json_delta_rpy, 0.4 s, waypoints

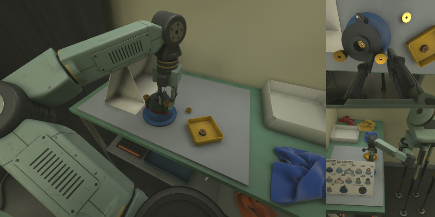R 588 127 127, 0 0 -100, -9 -100 0, 31. Base. Head 18 45. Camera 234 25 458, 67 22 -71, 31 -95 0

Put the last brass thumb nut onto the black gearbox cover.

{"arm": {"position": {"x": 0.0, "y": 0.0, "z": 0.2}, "rotation": {"roll": 0.0, "pitch": 0.0, "yaw": 55.7}}, "base": {"forward": 0.0, "left": 0.2, "turn_left": 0.0}, "head": {"pan": -0.1, "tilt": 0.0}}
